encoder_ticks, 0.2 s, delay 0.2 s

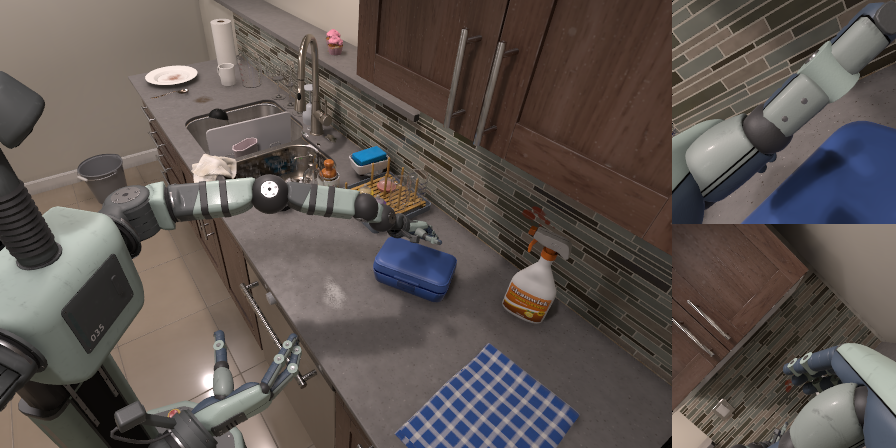R joints 140 61 38 117 -26 -10 23, 487 -98 420, -14 98 15, 99 14 1, 81, tips 13 -10 103, 18 89 104, 3 90 105, -11 90 102. L joints 95 30 49 30 39 3 -8, 720 491 82, 38 -6 -92, -46 -88 -13, 75, tips 103 -3 28, 18 -93 103, 3 -89 105, -10 -87 103. Torso joints 791. Camera 656 -388 899, -16 74 -65, 98 22 1
3639,2747,2475,3382,1747,1931,2309,81,13,-10,103,18,89,104,3,90,105,-11,90,102,3127,2394,2609,2390,2489,2079,1959,75,103,-3,28,18,-93,103,3,-89,105,-10,-87,103,791

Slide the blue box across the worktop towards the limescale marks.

3640,2747,2474,3383,1747,1931,2308,81,13,-10,103,18,89,104,3,90,105,-11,90,102,3097,2404,2610,2426,2459,2113,1981,75,103,-3,29,18,-93,103,4,-88,105,-10,-86,103,791
